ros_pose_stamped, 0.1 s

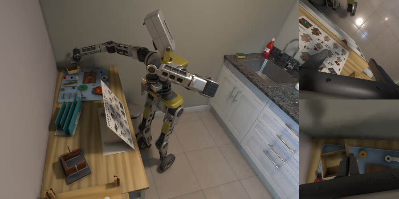R 339 -789 87, -13 -53 -84, -97 23 0, 5. L 364 174 344, 0 0 -100, 0 100 0, 110. Base. Camera 977 716 1047, -56 -50 -66, -71 70 8
right_pose: {position: {x: 0.3390, y: -0.7886, z: 0.0867}, orientation: {x: 0.593, y: -0.753, z: 0.176, w: 0.224}}
right_gripper: {position: 0.0050}
left_pose: {position: {x: 0.3638, y: 0.1742, z: 0.3444}, orientation: {x: 0.000, y: 1.000, z: 0.000, w: 0.001}}
left_gripper: {position: 0.1100}
base: {forward: 0.0000, left: 0.0000, turn_left: 0.000}

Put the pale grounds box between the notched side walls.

right_pose: {position: {x: 0.3272, y: -0.7606, z: 0.1259}, orientation: {x: 0.593, y: -0.753, z: 0.177, w: 0.223}}
right_gripper: {position: 0.0000}
left_pose: {position: {x: 0.3635, y: 0.1744, z: 0.3445}, orientation: {x: 0.000, y: 1.000, z: 0.000, w: 0.001}}
base: {forward: 0.0000, left: 0.0001, turn_left: 0.000}
